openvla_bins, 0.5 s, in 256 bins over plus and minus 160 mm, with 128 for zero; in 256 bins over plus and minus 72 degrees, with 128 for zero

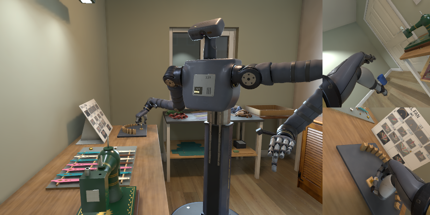R -168 150 1709, -3 99 16, -84 6 -54, 4, tips 18 32 106, 18 59 108, 7 44 67, -10 41 60, -21 41 54. L 397 192 728, -43 78 -46, 42 62 66, 96, tips 15 12 123, 21 -106 124, 4 -106 125, -13 -107 122, -28 -104 102. Base. Camera 459, -1 -99 -16

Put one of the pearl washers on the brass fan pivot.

128 128 128 128 128 128 2 128 128 128 128 128 128 128 128 128 128 128 128 128 128 128 128 128 128 128 128 128 255 128 128 128 128 128 128 128 128 128 128 128 128 128 128 128 128 128 128
